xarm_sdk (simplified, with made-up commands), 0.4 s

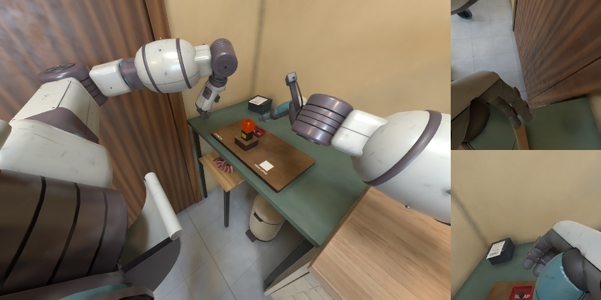R 618 363 214, 1 82 -57, 100 0 2, 66, tips 21 15 153, 29 101 155, 6 101 155. L 531 636 166, 54 50 -67, 77 1 63, 50, tips 21 -23 153, 34 -93 155, 9 -93 154. Base. Camera 190 67 476, 45 60 -66, 80 -60 0
right.set_servo_cartesian([618.2, 363.0, 214.5, 177.6, -55.3, 92.2])
right.set_gripper_position(470)
right.move_thumb(21.4, 14.8, 153.0)
right.move_index(29.3, 101.4, 154.6)
right.move_middle(5.6, 100.7, 154.8)
left.set_servo_cartesian([530.5, 635.7, 166.2, 136.6, -22.7, 110.5])
left.set_gripper_position(358)
left.move_thumb(21.3, -22.6, 153.0)
left.move_index(33.7, -93.3, 154.8)
left.move_middle(8.8, -93.1, 154.1)
base.move(0.0, 0.0, 0.0)

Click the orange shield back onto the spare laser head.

finish()
